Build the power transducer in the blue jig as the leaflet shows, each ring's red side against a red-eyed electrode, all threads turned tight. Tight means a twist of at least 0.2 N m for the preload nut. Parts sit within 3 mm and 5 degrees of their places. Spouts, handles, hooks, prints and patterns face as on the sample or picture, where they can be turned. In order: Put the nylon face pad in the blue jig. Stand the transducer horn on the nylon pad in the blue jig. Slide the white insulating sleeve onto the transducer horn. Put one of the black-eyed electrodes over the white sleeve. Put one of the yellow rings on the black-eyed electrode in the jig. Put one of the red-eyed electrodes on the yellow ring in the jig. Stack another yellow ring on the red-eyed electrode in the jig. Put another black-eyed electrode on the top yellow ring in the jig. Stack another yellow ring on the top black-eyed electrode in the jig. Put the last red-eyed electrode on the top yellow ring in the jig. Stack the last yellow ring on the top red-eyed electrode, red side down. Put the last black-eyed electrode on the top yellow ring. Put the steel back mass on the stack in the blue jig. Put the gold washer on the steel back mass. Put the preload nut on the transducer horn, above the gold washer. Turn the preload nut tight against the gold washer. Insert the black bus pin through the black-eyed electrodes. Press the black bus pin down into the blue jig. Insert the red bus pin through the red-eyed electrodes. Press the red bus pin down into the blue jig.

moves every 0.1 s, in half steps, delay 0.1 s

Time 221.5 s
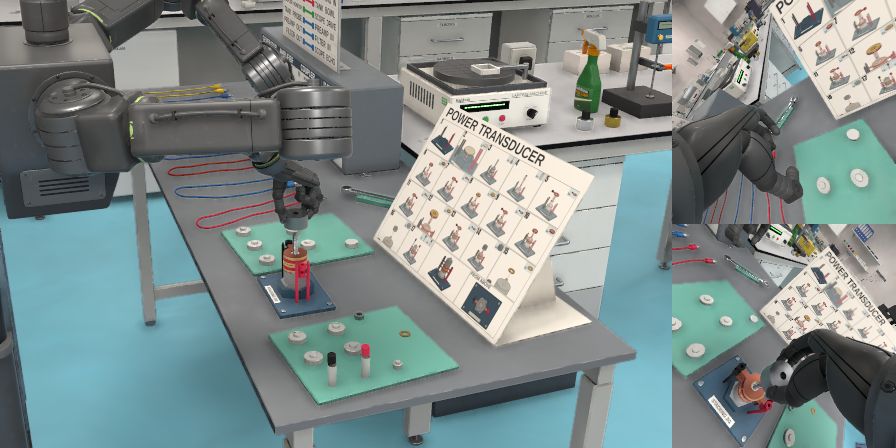C525 R488653586500600500582500558031t513517605i520560605m504561605r492535547l482535543e497587505 L493647644500600500425500434032t512491591i513430591m506463562r492466555l482467550e423570674

R499498496
hold
hold
hold
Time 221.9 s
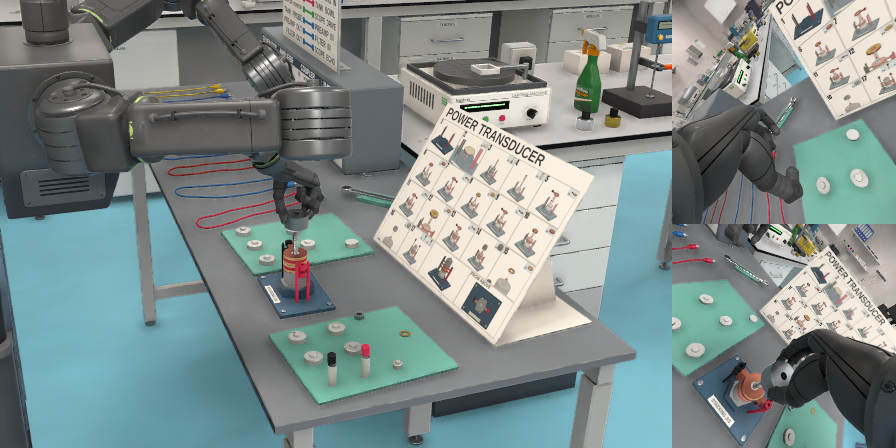C525 R488653585500600500582500558031t511517605i520559605m504561606r491536547l482535543e497587504 L493647644500600500425500434032t512491591i513430591m506463562r492466555l482467550e423570674

hold
R496500501498500500500e500494508
R495506505e500488518
R495518505e498486528 L498498498
R495530503498500498500e502498523
R498540500t504533488i498485496e503514517
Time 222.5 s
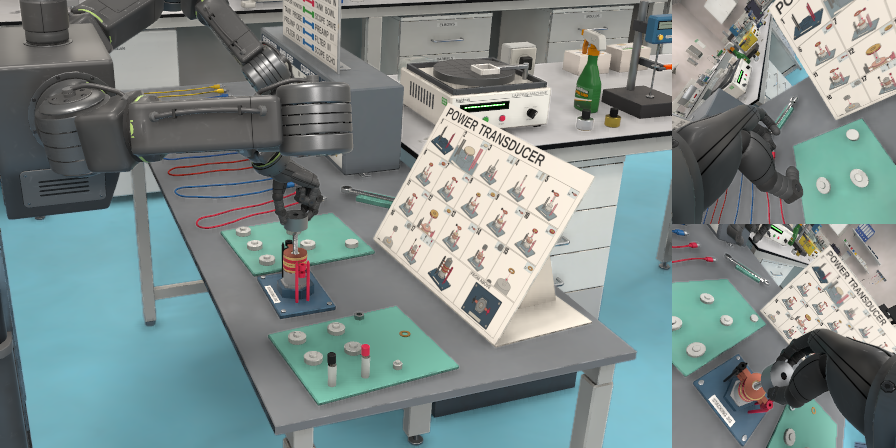C525 R488654586500600499582500558031t511517605i520559605m504561606r491536547l482535543e497586506 L493647644500600500425500434032t512491591i513430591m506463562r492466555l482467550e423570674

R498546498e504526513
R498550498e504532511
R498548498e502534511
R498536498e503522505
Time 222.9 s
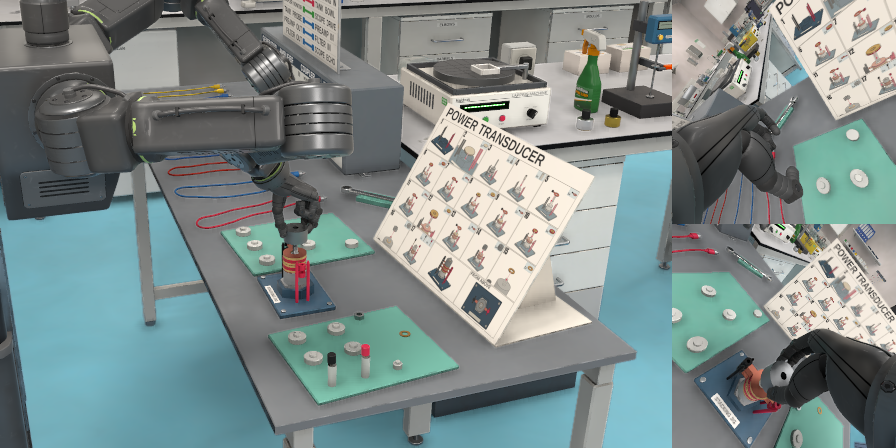C525 R488661586501600499582500558031t512517605i520560605m504561606r491536547l482535543e497588509 L493647644500600500425500434032t512491591i513430591m506463562r492466555l482467550e423570673

R498524498
hold
hold
hold
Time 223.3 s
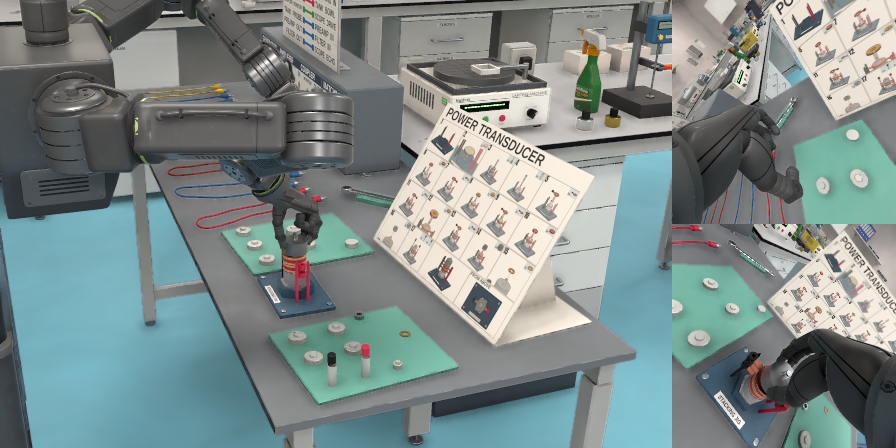C525 R488666586501600499582500558031t512517605i520560605m504561606r491536547l482535543e498591510 L493647644500600500425500434032t512491591i513430591m506463562r492466555l482467550e424569673

hold
hold
Rt501517496i499492498m501491497
Rt501500500i500499500m500499500
Rt500499500i500501500m500501500
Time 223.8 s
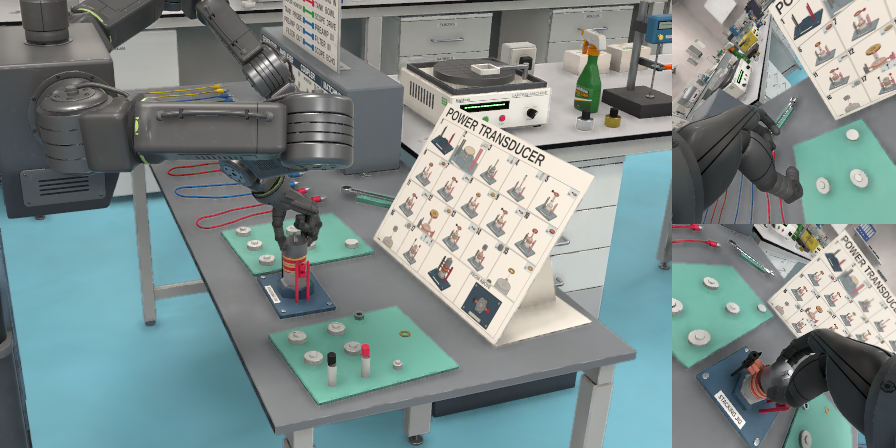C525 R488666586501600499582500558032t512516605i520560605m505561606r491536547l482535543e498592510 L493647644500600500425500434032t512491591i513430591m506463562r492466555l482467550e424569673

Rt500499500i500502500m499502500
Rt500499500i500502500m500502500
Rt500498500i500503500m500503500
Rt500493499i500508500m500507500r500499503l500498502
Rt500491500i500510500m501510500l500499502
